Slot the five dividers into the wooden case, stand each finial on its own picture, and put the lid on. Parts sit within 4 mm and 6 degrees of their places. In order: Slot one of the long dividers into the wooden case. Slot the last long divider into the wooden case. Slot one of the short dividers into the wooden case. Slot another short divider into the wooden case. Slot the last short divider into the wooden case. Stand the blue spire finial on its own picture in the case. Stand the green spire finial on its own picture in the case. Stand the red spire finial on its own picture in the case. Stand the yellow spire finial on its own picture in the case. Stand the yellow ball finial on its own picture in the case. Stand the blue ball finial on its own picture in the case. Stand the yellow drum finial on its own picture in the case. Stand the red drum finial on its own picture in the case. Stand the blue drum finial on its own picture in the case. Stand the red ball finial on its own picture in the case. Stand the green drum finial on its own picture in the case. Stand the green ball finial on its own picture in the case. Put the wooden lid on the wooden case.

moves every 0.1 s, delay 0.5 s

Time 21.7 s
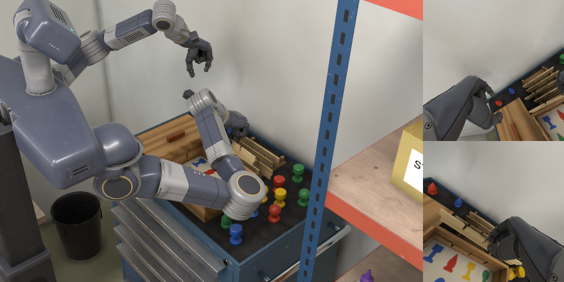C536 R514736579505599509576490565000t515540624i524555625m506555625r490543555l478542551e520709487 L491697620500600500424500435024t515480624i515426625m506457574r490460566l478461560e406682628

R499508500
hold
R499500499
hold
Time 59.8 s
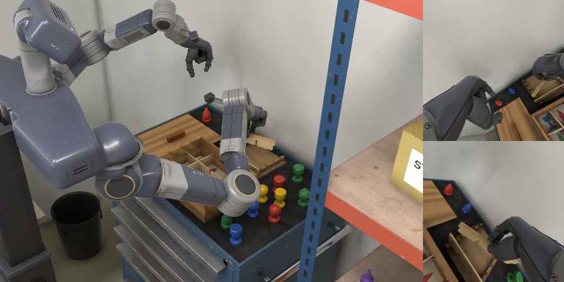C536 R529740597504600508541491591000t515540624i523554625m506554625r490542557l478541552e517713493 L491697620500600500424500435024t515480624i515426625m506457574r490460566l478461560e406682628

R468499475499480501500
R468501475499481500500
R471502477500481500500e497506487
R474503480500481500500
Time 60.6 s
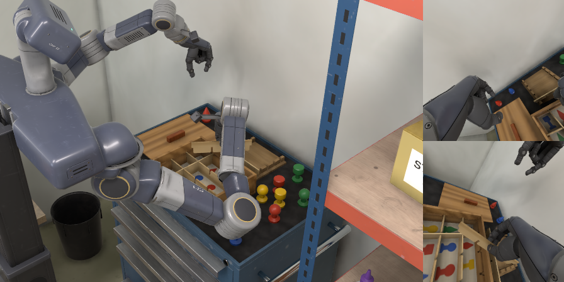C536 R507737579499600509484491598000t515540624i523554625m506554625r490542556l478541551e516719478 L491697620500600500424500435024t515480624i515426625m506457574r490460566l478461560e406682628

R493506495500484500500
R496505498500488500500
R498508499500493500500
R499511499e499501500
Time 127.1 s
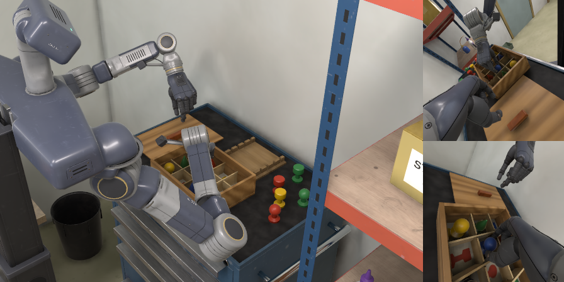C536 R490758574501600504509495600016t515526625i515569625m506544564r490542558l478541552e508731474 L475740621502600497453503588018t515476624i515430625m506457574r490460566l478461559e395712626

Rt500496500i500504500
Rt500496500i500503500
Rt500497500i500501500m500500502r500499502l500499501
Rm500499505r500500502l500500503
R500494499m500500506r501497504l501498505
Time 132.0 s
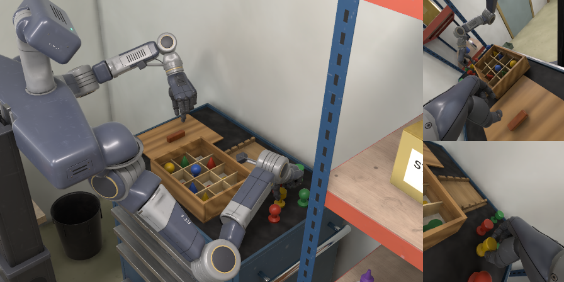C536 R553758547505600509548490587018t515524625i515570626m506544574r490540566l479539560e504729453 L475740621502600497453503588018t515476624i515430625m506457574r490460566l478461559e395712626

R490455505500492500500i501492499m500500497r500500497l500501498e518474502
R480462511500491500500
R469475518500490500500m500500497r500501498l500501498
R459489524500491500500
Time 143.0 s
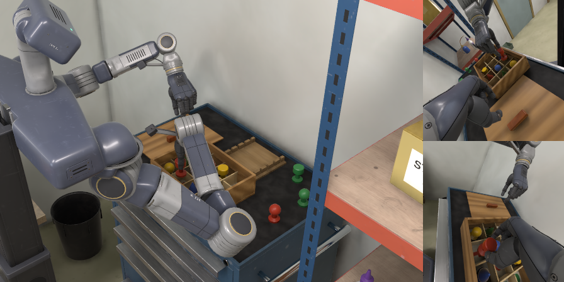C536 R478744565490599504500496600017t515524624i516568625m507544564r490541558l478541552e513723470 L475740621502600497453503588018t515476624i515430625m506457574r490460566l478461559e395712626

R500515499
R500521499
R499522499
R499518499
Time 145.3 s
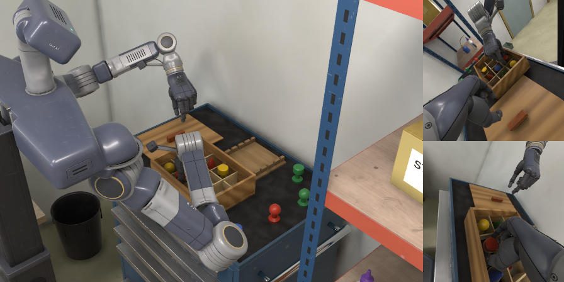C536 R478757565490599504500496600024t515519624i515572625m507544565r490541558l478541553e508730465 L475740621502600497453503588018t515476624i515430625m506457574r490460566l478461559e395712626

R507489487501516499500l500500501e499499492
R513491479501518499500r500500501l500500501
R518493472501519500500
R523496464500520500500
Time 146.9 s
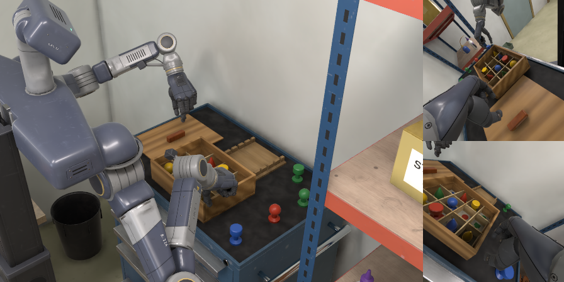C536 R507748526499599512570492571024t515519624i515574625m507544574r490540566l478539560e482731429 L475740621502600497453503588018t515476624i515430625m506457574r490460566l478461559e395712626

R501504496500509500500e507494498
R499502499500505500500e507495499
Re507494498
Re507492497
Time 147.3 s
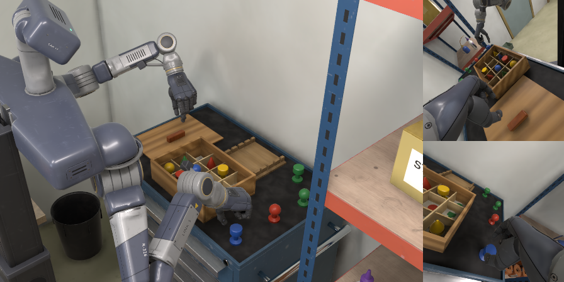C536 R517751511503599513587491548024t515519624i515574625m507544574r490540566l478539560e469730422 L475740621502600497453503588018t515476624i515430625m506457574r490460566l478461559e395712626

R499500500e507492497
Re506493497
R499500499
hold
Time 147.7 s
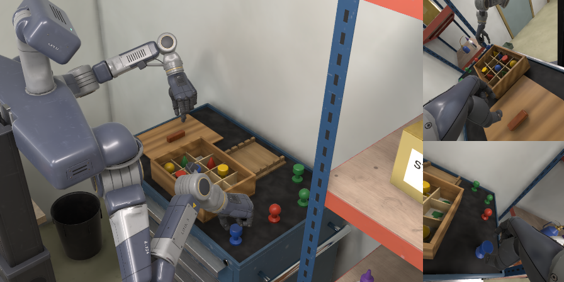C536 R519753509505599513593490535024t515519624i515574625m507544574r490540566l478539560e470727420 L475740621502600497453503588018t515476624i515430625m506457574r490460566l478461559e395712626

hold
R499505500t500498500i499503500e502498499
R500510500e502496498
R500511500i500502500e502495497
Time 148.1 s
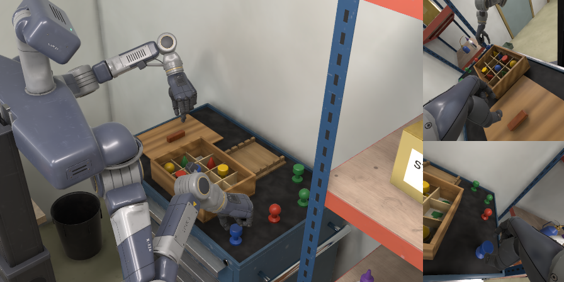C536 R519753509506599513593490535024t515519624i515574625m507544574r490540566l478539560e473723418 L475740621502600497453503588018t515476624i515430625m506457574r490460566l478461559e395712626

R499509499e502494497
R499505499e504493498
Re506491498
R499500500e508491498
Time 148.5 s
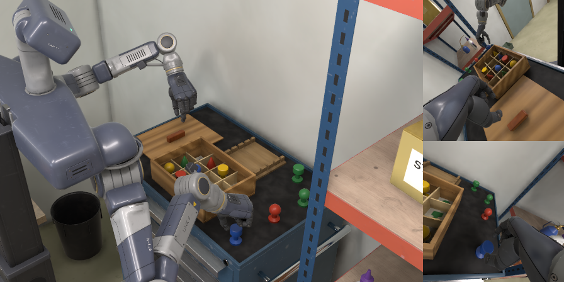C536 R519754509506599513593490535025t515519624i515574625m507544574r490540566l478539560e473723418 L475740621502600497453503588018t515476624i515430625m506457574r490460566l478461559e395712626

Re508492499
hold
hold
hold
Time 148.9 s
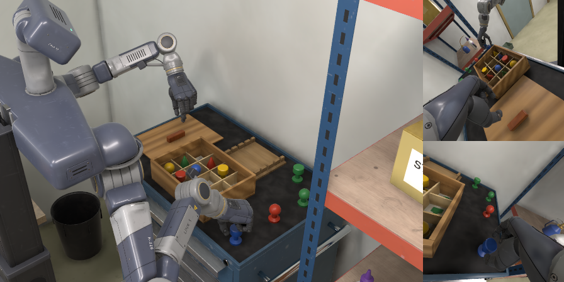C536 R519758509506599513593490535027t515518624i515576625m507544574r490540566l478539560e474720416 L475740621502600497453503588018t515476624i515430625m506457574r490460566l478461559e395712626

Rt501505500i500496500
hold
Rt500505500i500496500
Rt500504500i500496500
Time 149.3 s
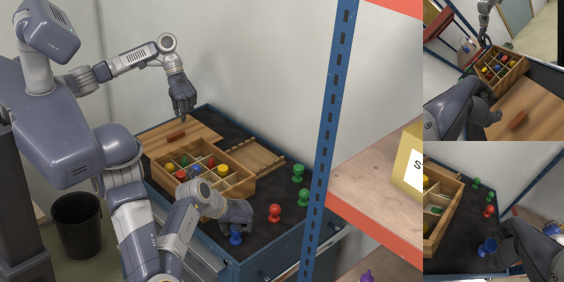C536 R519758509506599513593490535027t515518624i515576625m507544574r490540566l478539560e476717416 L475740621502600497453503588018t515476624i515430625m506457574r490460566l478461559e395712626

Rt500504500i500496500
Rt500504500i500496500
Rt500502500i500498500
Rt500506499i500494499m500500498r500500498l501501498
R499495499m500500497r500500497e506491499
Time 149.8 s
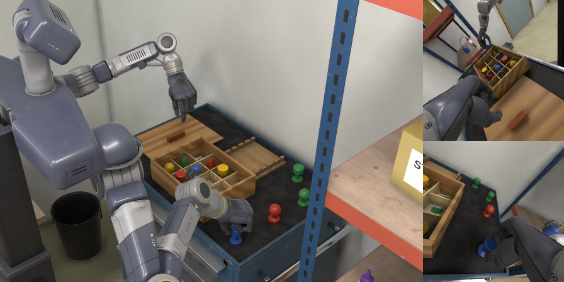C536 R519758509506599513593490535021t515522624i515572625m507544574r490540566l478539560e476717416 L475740621502600498453503588018t515476624i515430625m506457574r490460566l478461559e395712626

R499485500500498500500t501508498i501492498m500500497l501501497e515476496
R498474504500493500500m500500497r500500497e520465495
R496464510500486500500m500500497r500500497l500500498e520461497
R492462521500482500500i501493499m500500497l500500498e526465504
R488467533500481500500t500508499m500500497r500500497l500500498
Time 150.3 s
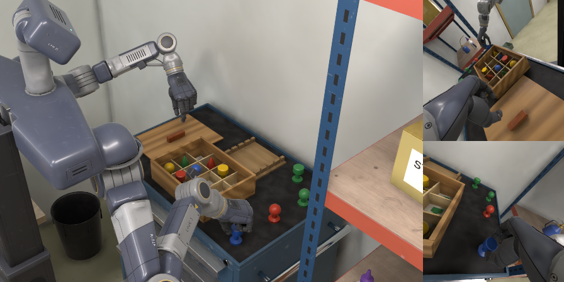C536 R519758509505599513593490535017t515524625i515570625m507544573r490540565l479539559e476717416 L475740621502600497453503588018t515476624i515430625m506457574r490460566l478461559e395712626

R486476543500482500500e545491528
R485484549501484500500m500500497r500501498l500501498
R483491552501485500500
R483496552500485500500e543498550
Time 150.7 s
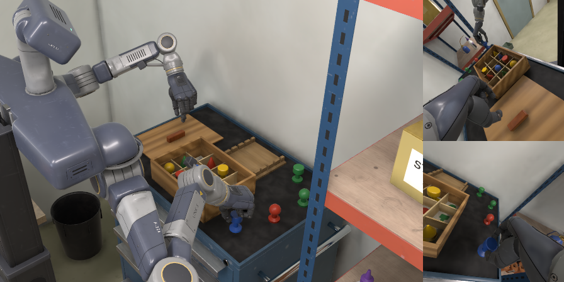C536 R519746512504599513587490548017t515525624i515569625m507544569r490540561l479540556e483703414 L475740621502600498453503588018t515476624i515430625m506457574r490460566l478461559e395712626

R483498552500485500500r500501499l500501499e537497553
R482499552501485500500e529498555
R482499552501485500500e524498553
R483500552501486499500e519499553
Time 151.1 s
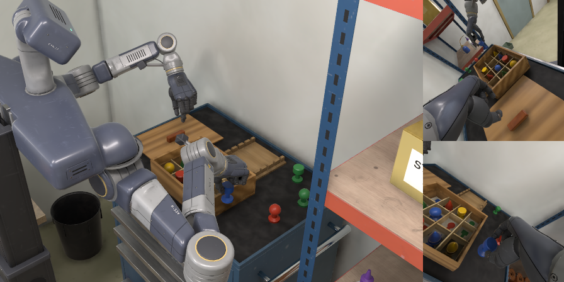C536 R512737532500599514572490569017t515525625i515570625m507544565r490541559l478540553e501697425 L475740621502600498453503588018t515476624i515430625m506457574r490460566l478461559e395712626

R483500553501487499500e514499556
R483500553501487500500e509500554
R483504551500487500500e504502553
R483508550501486500500e500503549
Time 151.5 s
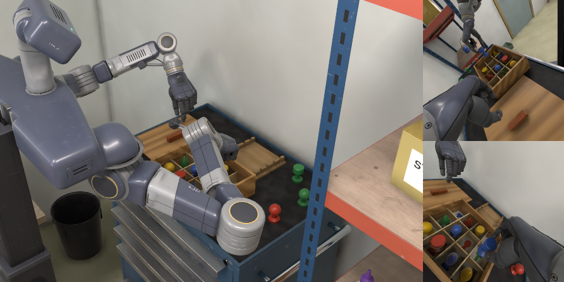C536 R505736555497599513555491583017t515525625i515570625m507544565r490542558l478542552e517696448 L475740621502600498453503588018t515476624i515430625m506457574r490460566l478461559e395712626

R485511543501485500500
R491514530501486500500
R495514516501488500500
R498511506501492500500
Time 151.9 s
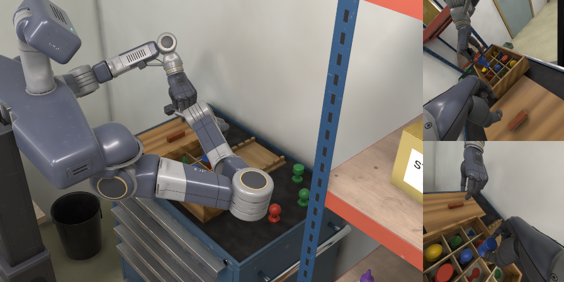C536 R498737578494599512537491593017t515525625i515570625m507544565r490542558l478542552e523695472 L475740621502600498453503588018t515476624i515430625m506457574r490460566l478461559e395712626

R500507500501495500500
hold
R500500499
R499500499
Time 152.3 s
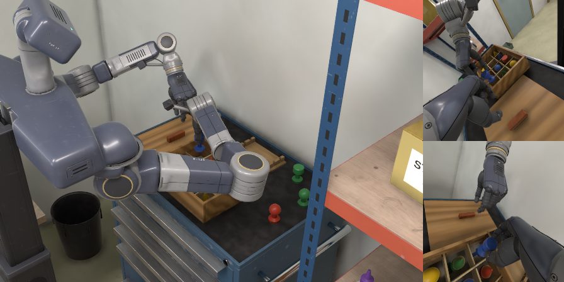C536 R492742595492599511516491598017t515525625i515570625m507544565r490542558l478542552e522697489 L475740621502600497453503588018t515476624i515430625m506457574r490460566l478461559e395712626

hold
hold
hold
hold
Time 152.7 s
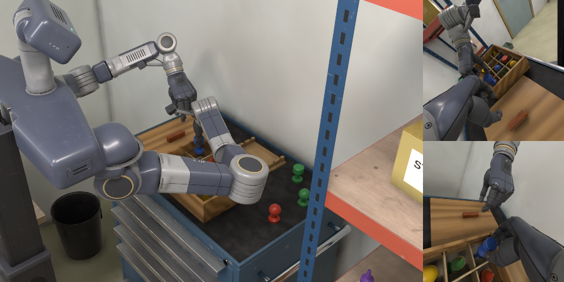C536 R492745595491599511510490599017t515525625i515570625m507544565r490542558l478542552e522699490 L475740621502600497453503588018t515476624i515430625m506457574r490460566l478461559e395712626

R499507498
R499515498
R500520498e498508500
R500521499
R499517499
R499512499
R499506499
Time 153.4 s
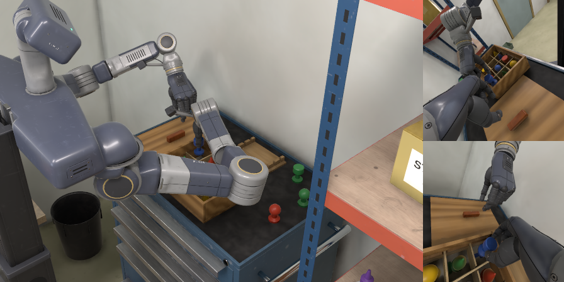C536 R491747595491599511510490599017t515525625i515570625m507544565r490542558l478542552e522700490 L475740621502600497453503588018t515476624i515430625m506457574r490460566l478461559e395712626

hold
R499500499
hold
hold
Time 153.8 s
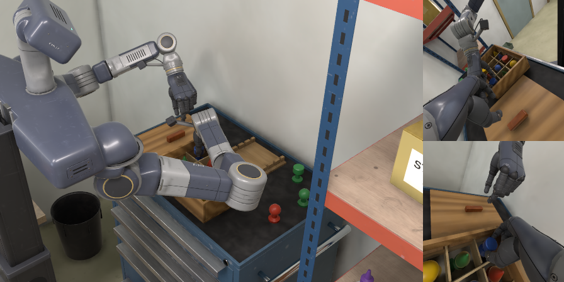C536 R492755595491599511510490599017t515525625i515570625m507544565r490542558l478542552e521704489 L475740621502600497453503588018t515476624i515430625m506457574r490460566l478461559e395712626

Rt500504499i500496499
Rt501500500i500500501
Rt500498500i500502500
Rt500497500i500503500
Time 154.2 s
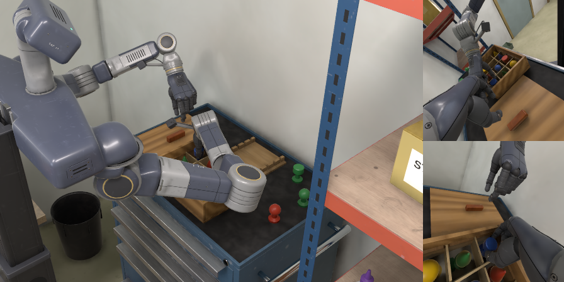C536 R492756595491599511510490599017t515525625i515570625m507544565r490542558l478542552e520705489 L475740621502600497453503588018t515476624i515430625m506457574r490460566l478461559e395712626

Rt500496500i500504499
Ri500503500
Ri500501500m500499504r500499503l501498502
Rm500500506r500499504l500499503
R499494498m499500506l501497504
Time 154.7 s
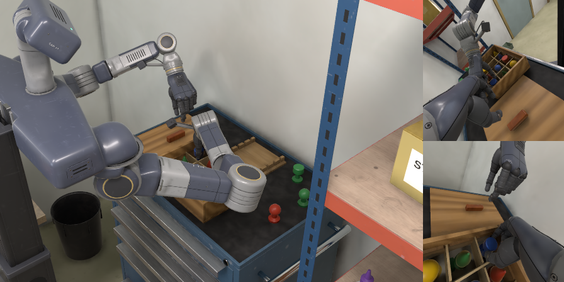C536 R492756595491599511510490599019t515524625i515571626m507544565r490542558l478542552e520705489 L475740621502600497453503588018t515476624i515430625m506457574r490460566l478461559e395712626

R499486498m499500505l501498503
R502480496m500500504r500500502l501499503
R506479491499500499500r500500502
R515483481498501498500r500500502e505485484
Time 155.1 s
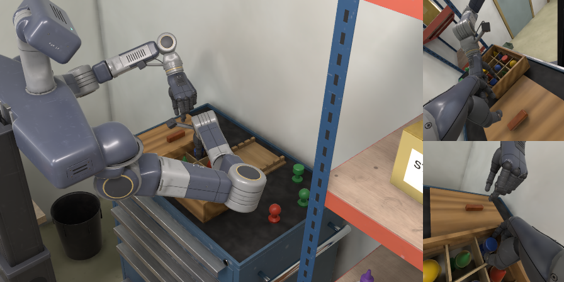C536 R492756595491599511510490599024t515520625i515574625m507544565r490542558l478541553e520705489 L475740621502600497453503588018t515476624i515430625m506457574r490460566l478461559e395712626

R526488469r500500502l500500501e505487468
R532493461499501499500r500500502l500500501
R534497458499501499500
R535498457499501499500e495498455
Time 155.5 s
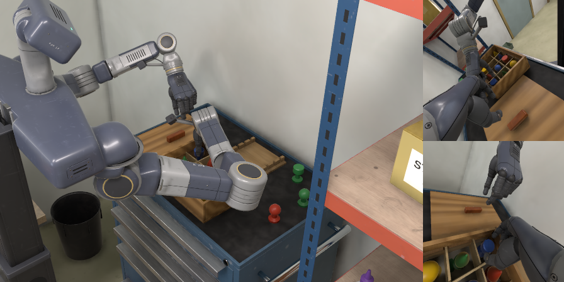C536 R492753595491599511510490599024t515520625i515574625m506543572r490541562l479538557e521703489 L475740621502600497453503588018t515476624i515430625m506457574r490460566l478461559e395712626

R535500458499501499500e492500457
R535501459499501498500e490500461
R534501459498501498500
R534501458
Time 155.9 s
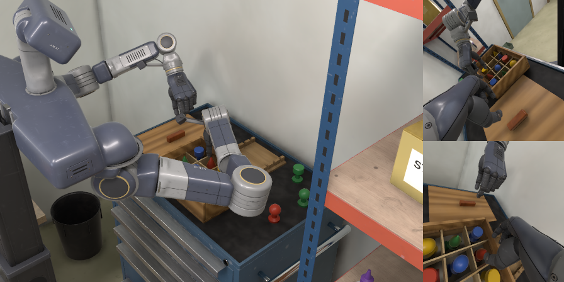C536 R502746583493599509511492599024t515520625i515574625m507544574r490541565l479539559e523698476 L475740621502600497453503588018t515476624i515430625m506457574r490460566l478461559e395712626

R535501458499501499500e486504471
R535502458499501499500e486503474
R534503459498501498500e487505479
R531506462e488507483
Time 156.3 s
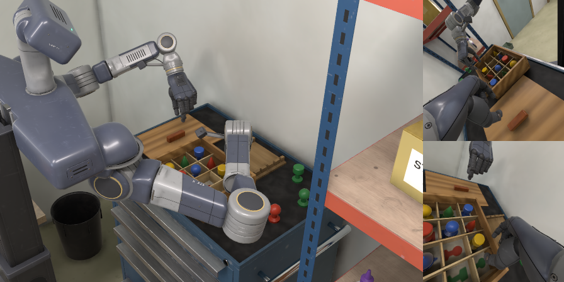C536 R518746565496600508513492599024t515520625i515574625m507544574r490541565l479539559e520698457 L475740621502600497453503588018t515476624i515430625m506457574r490460566l478461559e395712626

R526509468499501499500e491506489
R519511477499501498500
R510511486498501498500
R504508493
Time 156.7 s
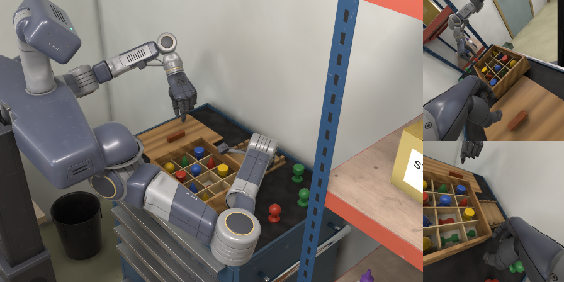C536 R534747547497600507514494599024t515520625i515574625m507544574r490541565l479539559e513700442 L475740621502600497453503588018t515476624i515430625m506457574r490460566l478461559e395712626

R501504498
hold
hold
R498500500
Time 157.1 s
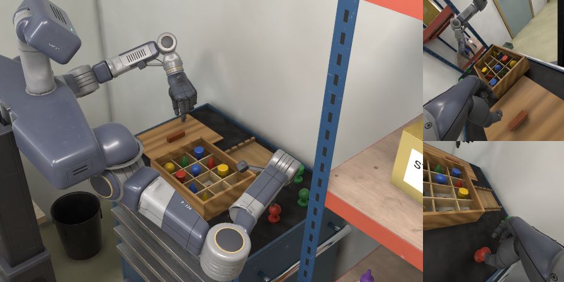C536 R546751533500600505515495599024t515520625i515574625m507544574r490541565l479539559e508703436 L475740621502600498453503588018t515476624i515430625m506457574r490460566l478461559e395712626

hold
hold
hold
hold
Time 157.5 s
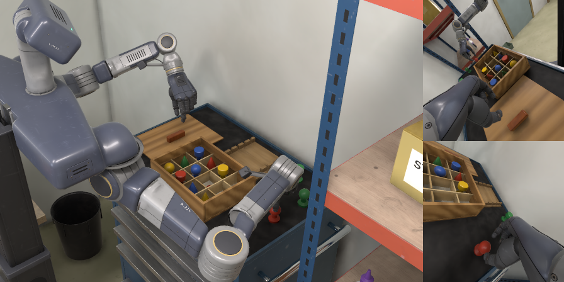C536 R548753532500600504516496599024t515520625i515574625m507544574r490541565l479539559e508704436 L475740621502600497453503588018t515476624i515430625m506457574r490460566l478461559e395712626

hold
R499498500
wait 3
R499506501t500498500i500502500
R499513501
R499515501t500498500
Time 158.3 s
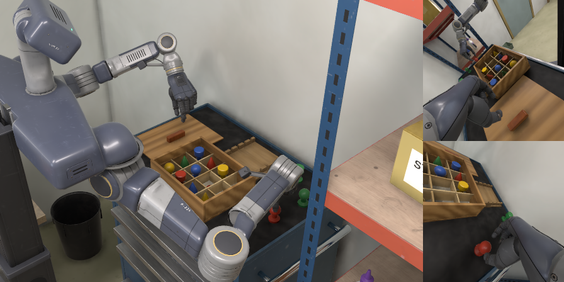C536 R548753532501600504516496599024t515520625i515574625m507544574r490541565l479539559e508704436 L475740621502600497453503588018t515476624i515430625m506457574r490460566l478461559e395712626

R499511500
R499507500
hold
hold
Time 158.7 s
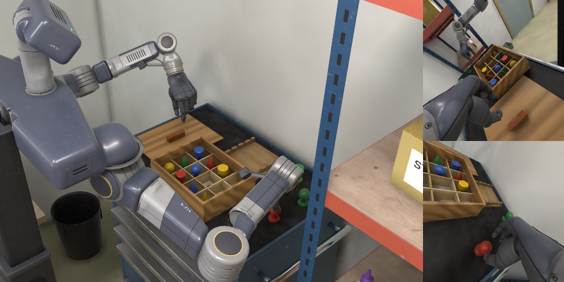C536 R548755532500600504516496599025t515519625i515575625m507544574r490541565l479539559e508705436 L475740621502600498453503588018t515476624i515430625m506457574r490460566l478461559e395712626

hold
hold
Rt500506500i500495500
hold
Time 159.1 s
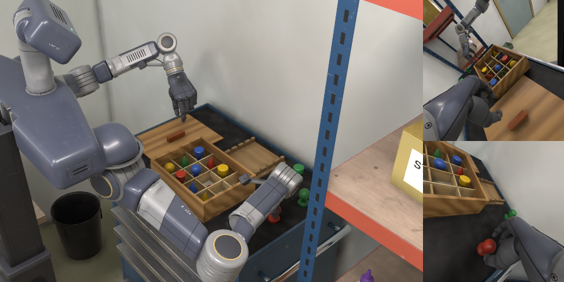C536 R548760532500600504516496599027t515518625i515576625m507544574r490541565l479539559e507708437 L475740621502600498453503588018t515476624i515430625m506457574r490460566l478461559e395712626

Rt500506500i500495500
Rt500505500i500495500
Rt500505500i500495500
Rt500501500i500497500
Rt500504499i500495499
Rt501508498i501492498m500500497r500500497l500501498
R498495500i501493498l501500497
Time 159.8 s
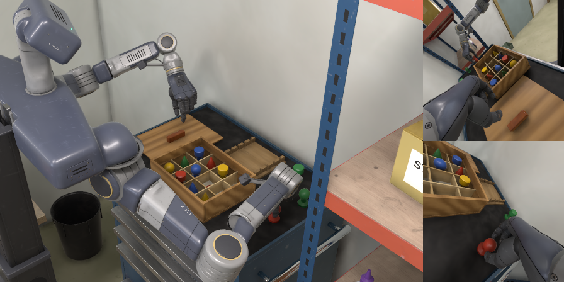C536 R548760532501600504516496599019t515523625i515571625m507544574r490541565l479539559e507708437 L475740621502600498453503588018t515476624i515430625m506457574r490460566l478461559e395712626

R498486500t500509498i501492498m500500497r500500497l501501497e503490499
R495474502m500500497r500500497l501501498e505483499
R488462506500499500500m500500497l500500498e506479499
R478459513500498500500m500500497r500500497l500500498e508478503
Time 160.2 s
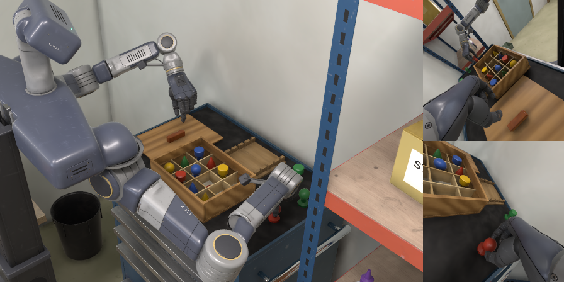C536 R548760532501600504516496599017t515524625i515569626m507544574r490541565l479539559e507708437 L475740621502600498453503588018t515476624i515430625m506457574r490460566l478461559e395712626

R468465520500498500500e509480506
R460476526500498500500m500500497r499501498l500501498e510484510
R456486528500498500500e511488514
R454493529e512490517
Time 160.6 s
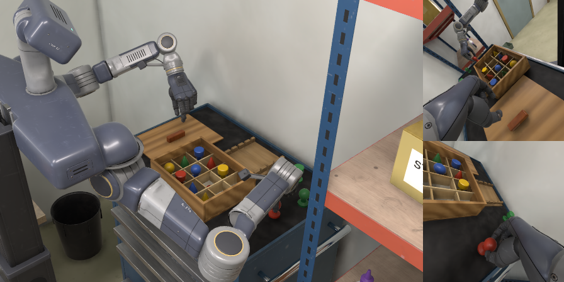C536 R547754533501600504516496599015t515526625i515569625m507544570r490541562l479540556e508704436 L475740621502600497453503588018t515476624i515430625m506457574r490460566l478461559e395712626

R454498529500499500500e514490523
R454502529500499500500e515491527
R454505529501499500500
R458509525501499501500
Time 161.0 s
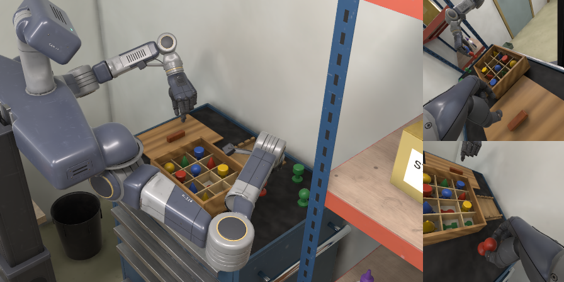C536 R535740540501600504513496599015t515526625i515569625m507544567r490541559l479540553e511695438 L475740621502600498453503588018t515476624i515430625m506457574r490460566l478461559e395712626

R466513520500498501500
R477514514
R487513507
R494510502e501504505
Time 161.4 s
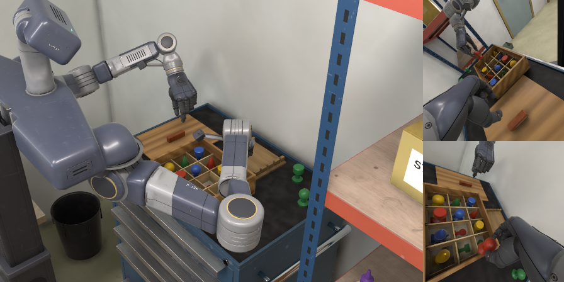C536 R515738553501600504511496599015t515526625i515569625m507544565r490542558l478540553e517691447 L475740621502600498453503588018t515476624i515430625m506457574r490460566l478461559e395712626

hold
R500501499
hold
hold
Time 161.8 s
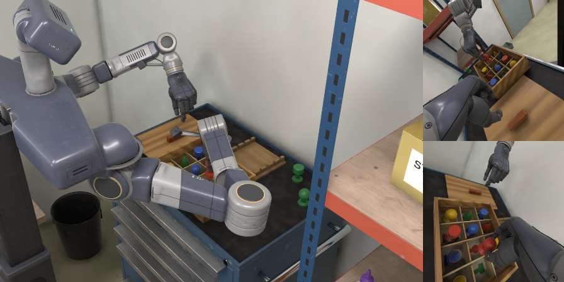C536 R501744562500600503509496600015t515526625i515569625m507544565r490542558l478540553e521693459 L475740621502600497453503588018t515476624i515430625m506457574r490460566l478461559e395712626

hold
hold
R499507499501500500500
R499515499502500500500
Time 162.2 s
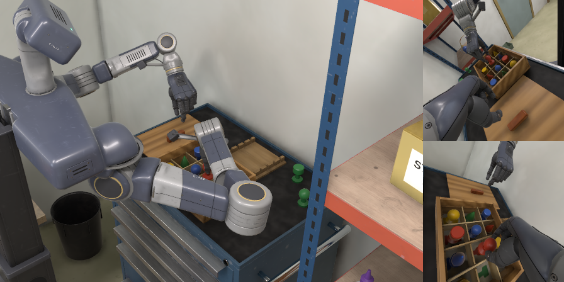C536 R499746563500600504509496600015t515526625i515569625m507544565r490542558l478540553e521694460 L475740621502600498453503588018t515476624i515430625m506457574r490460566l478461559e395712626

R499520498
R500521499
R499518499
R499512499
R499506499
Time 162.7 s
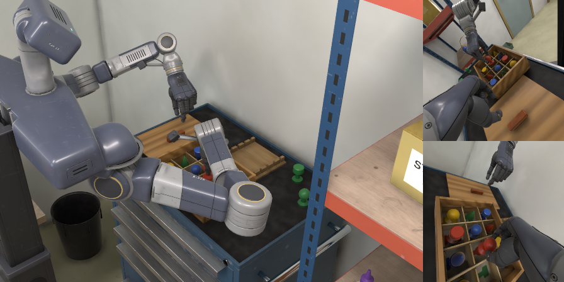C536 R499747563500600504509496600015t515526625i515569625m507544565r490542558l478540553e521695460 L475740621502600497453503588018t515476624i515430625m506457574r490460566l478461559e395712626

R499502500
hold
hold
hold
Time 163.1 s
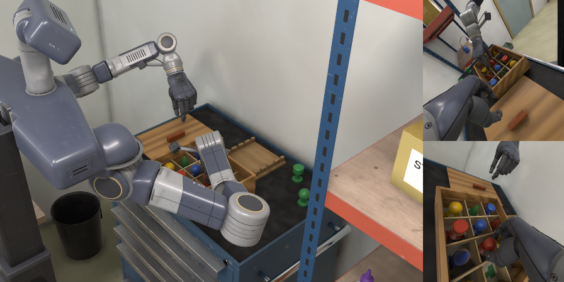C536 R499756563500600505509495599015t515526625i515569625m507544565r490542558l478540553e519702459 L475740621502600497453503588018t515476624i515430625m506457574r490460566l478461559e395712626

Rt501504499i501496499
Rt500501500i500500501
Rt500499500i500502500
R499500499t500497500i500503500
Rt500496500i500504500
Ri500503500
